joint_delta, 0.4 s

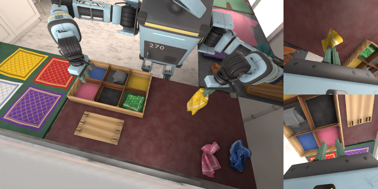R joints 141 74 -116 115 98 -88 -50, 419 -390 213, 1 1 -100, 100 -1 1, 30. L joints 111 58 -70 127 101 -105 -92, 378 250 265, 0 -1 -100, 29 -96 1, 3. Torso joints 443. Base. Camera 785 -43 793, -51 -4 -86, -22 97 9

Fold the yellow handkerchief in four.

R498499498499499502500500 L501506494500500504381501 T501
